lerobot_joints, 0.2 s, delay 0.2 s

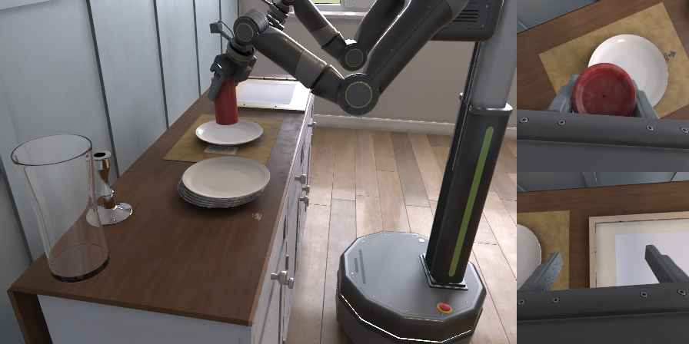R joints 31 -5 107 -4 -103 7, 607 -151 1021, 54 6 -84, 1 -100 -6, 110. L joints 33 16 91 -149 93 -19, 644 223 984, 43 -29 -85, -53 -85 1, 59. Torso joints 792. Camera 403 1308 1329, 11 -88 -47, -99 -13 0
{"right_j1.pos": 31.0, "right_j2.pos": -4.5, "right_j3.pos": 106.6, "right_j4.pos": -3.7, "right_j5.pos": -103.3, "right_j6.pos": 7.2, "right_grip.pos": 100, "left_j1.pos": 33.0, "left_j2.pos": 16.4, "left_j3.pos": 90.9, "left_j4.pos": -148.7, "left_j5.pos": 93.3, "left_j6.pos": -18.7, "left_grip.pos": 54, "t1.pos": 792.4}

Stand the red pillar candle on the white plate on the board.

{"right_j1.pos": 31.0, "right_j2.pos": -4.6, "right_j3.pos": 106.7, "right_j4.pos": -3.8, "right_j5.pos": -103.3, "right_j6.pos": 7.2, "right_grip.pos": 100, "left_j1.pos": 33.9, "left_j2.pos": 7.9, "left_j3.pos": 82.9, "left_j4.pos": -148.4, "left_j5.pos": 88.9, "left_j6.pos": -35.6, "left_grip.pos": 45, "t1.pos": 792.5}
